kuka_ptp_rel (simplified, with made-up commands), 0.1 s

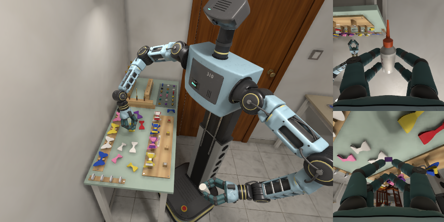R joints 34 67 -70 94 -87 57 -1, 362 -288 109, -11 38 -92, -96 -29 0, 13, tips 18 -14 130, 19 15 131, -19 6 130, -19 -7 130. L joints 17 86 -103 106 -124 -57 75, 255 289 168, 71 -64 -31, 67 74 0, 27, tips 19 21 131, 19 -23 131, -19 -22 131, -19 21 131. Torso joints 889. Base. Camera 663 492 963, -45 -62 -65, -84 54 7

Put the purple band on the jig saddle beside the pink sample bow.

R: GRIP(0.0)
L: GRIP(12.5)
